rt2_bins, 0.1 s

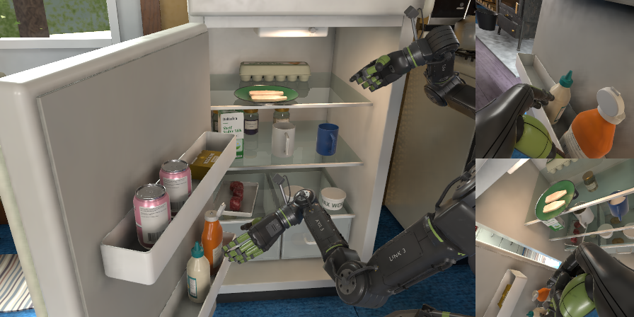R 436 -84 985, 46 82 -36, 70 -58 -42, 0, tips 21 44 80, 17 48 125, 6 43 74, -10 41 66, -23 39 60. L 589 229 566, 78 23 -58, 27 -96 -1, 96, tips 15 12 123, 21 -106 124, 4 -106 125, -13 -107 122, -28 -104 102. Camera 12 910 1237, 58 -69 -43, -77 -64 0

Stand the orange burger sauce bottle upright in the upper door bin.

0 128 128 128 128 128 128 255 128 128 128 128 128 128 128 128 128 128 128 128 128 128 128 129 127 126 129 128 130 0 128 128 128 128 128 128 128 128 128 128 128 128 128 128 128
